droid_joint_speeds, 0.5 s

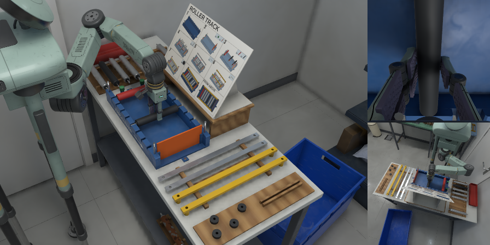R joints -55 106 79 136 71 86 98, 536 -88 65, 1 1 -100, 0 -100 -1, 31. Torso joints 618. Base. Camera 37 -1104 1076, 38 62 -68, 86 -52 1

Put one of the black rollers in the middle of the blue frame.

[0.00, -0.01, 0.02, 0.00, 0.01, -0.01, 0.00, 0.66, 0.000, 0.000, 0.000, 0.000]
